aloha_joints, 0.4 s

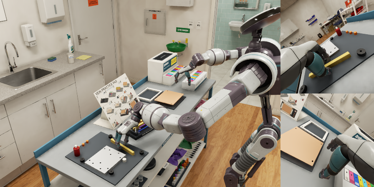R joints 68 65 -64 123 -138 71 -120, 632 -272 131, 0 0 -100, 100 -1 0, 100, tips 22 -2 153, 30 119 155, 6 119 154. L joints 61 64 -62 94 23 -94 108, 671 611 37, 5 22 -97, -21 -95 -22, 25, tips 21 -35 153, 34 -81 155, 9 -81 154. Torso joints 531. Base. Camera -117 1633 1023, 48 -76 -44, -85 -52 -3
[1.059, 1.108, -1.081, 1.639, 0.399, -1.644, 1.891, 0.21, 0.021, -0.035, 0.153, 0.034, -0.081, 0.155, 0.009, -0.081, 0.154, 1.183, 1.127, -1.111, 2.141, -2.414, 1.241, -2.100, 0.84, 0.022, -0.002, 0.153, 0.030, 0.119, 0.155, 0.006, 0.119, 0.154, 0.531, 0.000, 0.000, 0.000]

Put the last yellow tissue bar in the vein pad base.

[1.058, 1.108, -1.081, 1.639, 0.398, -1.643, 1.892, 0.11, 0.021, -0.041, 0.153, 0.034, -0.073, 0.155, 0.009, -0.076, 0.154, 1.183, 1.127, -1.111, 2.140, -2.414, 1.241, -2.100, 0.84, 0.022, -0.002, 0.153, 0.030, 0.119, 0.155, 0.006, 0.118, 0.154, 0.531, 0.000, 0.000, 0.000]
